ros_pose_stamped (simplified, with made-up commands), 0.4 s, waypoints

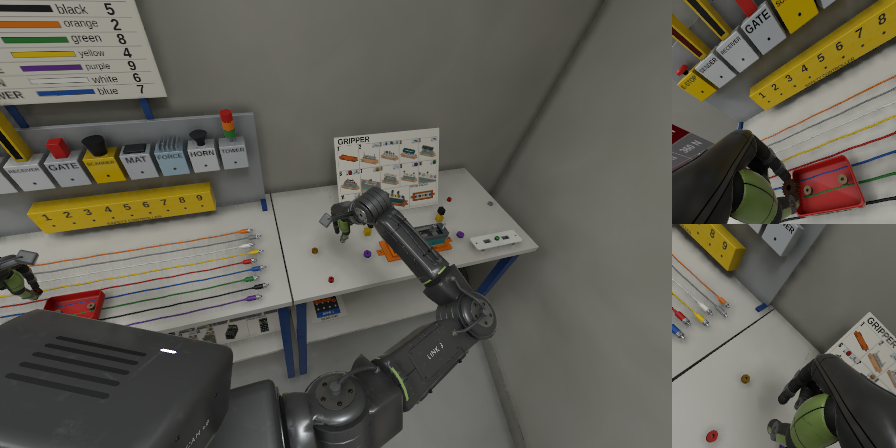R 488 -363 182, -1 -1 -100, 99 15 -1, 9, tips 15 29 125, 15 64 125, 6 43 74, -10 40 66, -21 39 60. L 493 372 167, 0 0 -100, -97 -26 0, 7, tips 15 -32 125, 15 -62 126, 6 -45 65, -10 -43 58, -21 -41 53. Base. Camera -39 -154 815, 65 -24 -72, -28 -96 7
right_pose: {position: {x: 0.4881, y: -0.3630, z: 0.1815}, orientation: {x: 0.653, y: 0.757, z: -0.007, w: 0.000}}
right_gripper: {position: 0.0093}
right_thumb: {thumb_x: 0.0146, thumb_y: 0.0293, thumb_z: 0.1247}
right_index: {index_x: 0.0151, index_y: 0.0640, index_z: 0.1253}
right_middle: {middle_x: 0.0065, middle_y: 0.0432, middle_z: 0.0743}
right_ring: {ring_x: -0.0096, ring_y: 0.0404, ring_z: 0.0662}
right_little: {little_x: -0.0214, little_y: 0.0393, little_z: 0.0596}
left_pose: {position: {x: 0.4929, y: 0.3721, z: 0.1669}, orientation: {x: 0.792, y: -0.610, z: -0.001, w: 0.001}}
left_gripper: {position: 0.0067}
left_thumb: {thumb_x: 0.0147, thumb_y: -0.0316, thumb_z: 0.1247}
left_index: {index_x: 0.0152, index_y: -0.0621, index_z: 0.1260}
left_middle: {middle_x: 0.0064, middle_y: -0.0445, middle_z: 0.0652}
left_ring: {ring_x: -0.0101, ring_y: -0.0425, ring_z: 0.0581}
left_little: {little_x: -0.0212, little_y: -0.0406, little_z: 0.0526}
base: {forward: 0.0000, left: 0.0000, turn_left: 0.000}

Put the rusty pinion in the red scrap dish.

right_pose: {position: {x: 0.4883, y: -0.3638, z: 0.1812}, orientation: {x: 0.653, y: 0.757, z: -0.006, w: 0.000}}
right_gripper: {position: 0.0092}
right_thumb: {thumb_x: 0.0143, thumb_y: 0.0293, thumb_z: 0.1247}
right_index: {index_x: 0.0150, index_y: 0.0637, index_z: 0.1253}
right_middle: {middle_x: 0.0064, middle_y: 0.0432, middle_z: 0.0744}
right_ring: {ring_x: -0.0096, ring_y: 0.0404, ring_z: 0.0663}
right_little: {little_x: -0.0216, little_y: 0.0393, little_z: 0.0591}
left_pose: {position: {x: 0.4931, y: 0.3710, z: 0.1675}, orientation: {x: 0.792, y: -0.610, z: -0.001, w: 0.000}}
left_gripper: {position: 0.0000}
left_thumb: {thumb_x: 0.0157, thumb_y: -0.0397, thumb_z: 0.1226}
left_index: {index_x: 0.0164, index_y: -0.0538, index_z: 0.1237}
left_middle: {middle_x: 0.0063, middle_y: -0.0446, middle_z: 0.0652}
left_ring: {ring_x: -0.0102, ring_y: -0.0427, ring_z: 0.0579}
left_little: {little_x: -0.0208, little_y: -0.0406, little_z: 0.0525}
base: {forward: 0.0003, left: 0.0136, turn_left: 0.000}
